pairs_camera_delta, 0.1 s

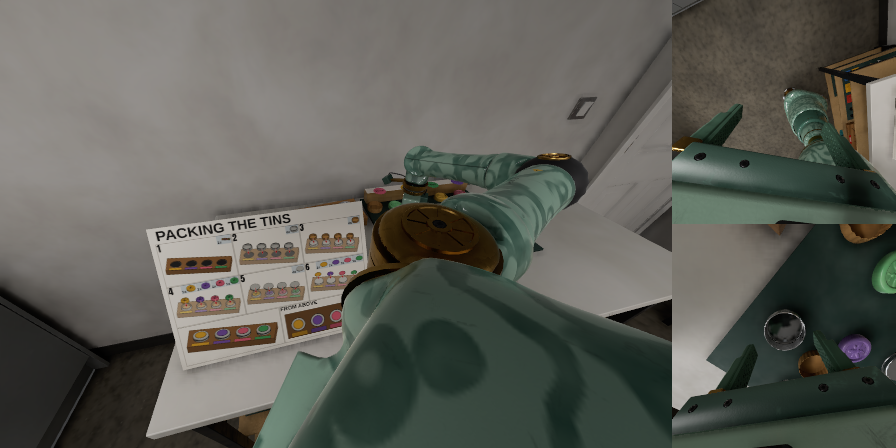R 229 -6 741, -1 77 63, 35 -59 73, 79. L -392 330 -82, 0 78 63, 34 -59 73, 110. Base. Head -70 39. Camera 535, 0 -78 -63

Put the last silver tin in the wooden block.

R: position x=-1 y=+17 z=+17 | L: position x=+0 y=+0 z=+0 | base forward=+0 left=+0 turn_left=+0.0 | head pan=+0.1 tilt=+0.0
